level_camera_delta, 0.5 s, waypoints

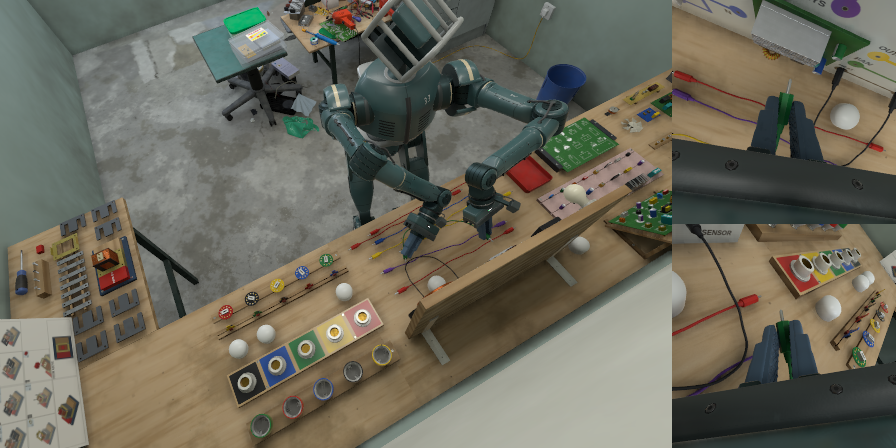R 152 1054 460, -52 43 -74, -71 -70 9, 13. L 370 949 469, 25 91 -34, -80 -1 -60, 13. Base. Camera 1145, -7 88 48, 100 8 0

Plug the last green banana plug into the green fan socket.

R520473515510448534487 L455541448507518503487 B500500500
